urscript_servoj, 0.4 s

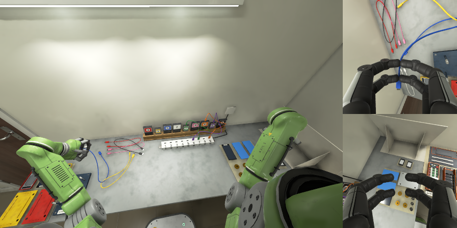R joints 46 -28 87 74 121 120 -110, 355 -590 325, 16 -62 -77, -97 -26 1, 21, tips 18 -18 131, 18 18 131, -18 18 131, -18 -18 131. L joints 37 3 31 97 148 137 82, 514 421 205, 49 -4 -87, -82 32 -47, 0, tips 18 7 131, 18 -6 131, -18 -9 131, -18 6 131. Torso joints 802. Base. Camera 114 -12 803, 71 -11 -69, -15 -99 0
servoj([0.7960, -0.4824, 1.5179, 1.2949, 2.1058, 2.0883, -1.9189]) # right
rq_move(213) # right
set_thumb([0.018, -0.018, 0.131]) # right
set_index([0.018, 0.018, 0.131]) # right
set_middle([-0.018, 0.018, 0.131]) # right
set_ring([-0.018, -0.018, 0.131]) # right
servoj([0.6433, 0.0574, 0.5393, 1.6914, 2.5850, 2.3876, 1.4346]) # left
rq_move(255) # left
set_thumb([0.018, 0.007, 0.131]) # left
set_index([0.018, -0.006, 0.131]) # left
set_middle([-0.018, -0.009, 0.131]) # left
set_ring([-0.018, 0.006, 0.131]) # left
set_torso([0.802])
set_base([0.000, 0.000, 0.0000])

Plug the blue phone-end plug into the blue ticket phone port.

servoj([0.7948, -0.4811, 1.5172, 1.2937, 2.1057, 2.0879, -1.9181]) # right
set_thumb([0.018, -0.019, 0.131]) # right
set_middle([-0.018, 0.019, 0.131]) # right
servoj([0.5452, -0.1399, 0.6711, 2.0739, 2.4425, 2.4776, 1.8226]) # left
set_thumb([0.018, -0.009, 0.119]) # left
set_index([0.018, 0.018, 0.112]) # left
set_middle([-0.018, 0.016, 0.112]) # left
set_ring([-0.018, -0.018, 0.112]) # left
set_base([0.000, 0.000, -0.0002])
